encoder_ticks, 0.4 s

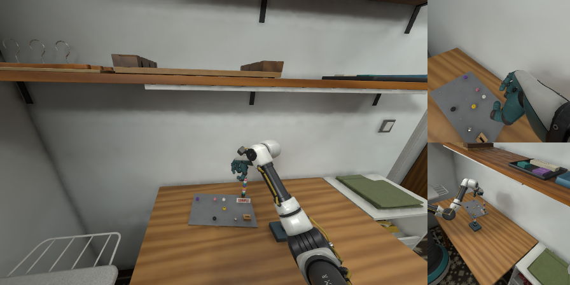R joints 41 43 95 50 -92 19, 562 -424 200, 4 26 -97, 99 -14 0, 15, tips 17 26 106, 17 69 108, 6 43 74, -10 40 66, -21 39 59. Torso joints 313. Base. Camera 105 -50 628, 80 -44 -40, -47 -88 3
2514,2535,3128,2613,1005,2265,15,17,26,106,17,69,108,6,43,74,-10,40,66,-21,39,59,313,0,0,2048

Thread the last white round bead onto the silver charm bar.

2539,2369,3103,2320,989,2387,15,17,26,106,17,69,107,6,43,74,-10,40,66,-21,40,59,313,0,0,2048
